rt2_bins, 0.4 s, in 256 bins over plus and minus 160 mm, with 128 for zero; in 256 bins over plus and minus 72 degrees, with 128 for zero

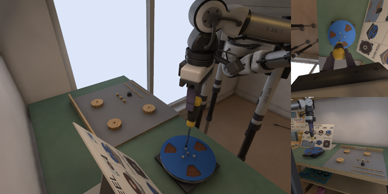R 685 -17 242, -1 0 -100, 100 6 -1, 31. Camera 1074 124 520, -66 -52 -55, -61 79 -1

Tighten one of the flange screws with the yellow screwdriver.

0 128 128 122 128 128 128 205
